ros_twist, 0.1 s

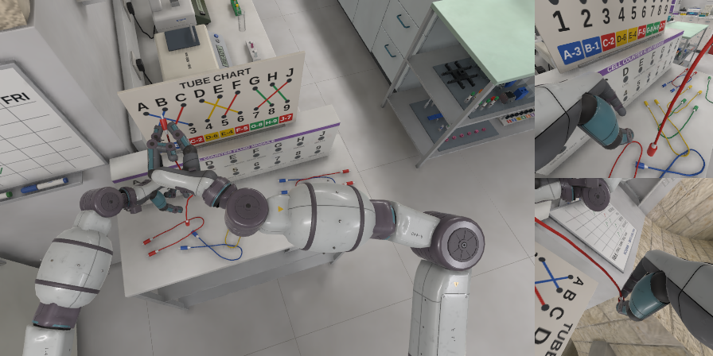R 863 144 1434, 98 0 17, -1 100 4, 0, tips 21 44 153, 24 73 155, 9 55 79. L 877 204 1043, -27 -43 -86, -85 52 0, 17, tips 21 -32 153, 23 -84 155, 9 -55 93. Base. Camera 427 47 2002, 42 -13 -90, -29 -96 0

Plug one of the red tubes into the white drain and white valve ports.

right_twist: {linear: {x: 0.000, y: 0.000, z: 0.000}, angular: {x: 0.00, y: 0.00, z: 0.00}}
right_gripper: {position: 0.000}
right_thumb: {thumb_x: 0.000, thumb_y: 0.000, thumb_z: 0.000}
right_index: {index_x: 0.000, index_y: 0.000, index_z: 0.000}
right_middle: {middle_x: 0.000, middle_y: -0.008, middle_z: 0.014}
left_twist: {linear: {x: 0.000, y: 0.000, z: 0.000}, angular: {x: 0.00, y: 0.00, z: 0.00}}
left_gripper: {position: 0.018}
left_thumb: {thumb_x: 0.000, thumb_y: 0.000, thumb_z: 0.000}
left_index: {index_x: 0.000, index_y: 0.000, index_z: 0.000}
left_middle: {middle_x: 0.000, middle_y: 0.000, middle_z: 0.000}
cmd_vel: {linear: {x: 0.000, y: 0.000}, angular: {z: 0.00}}
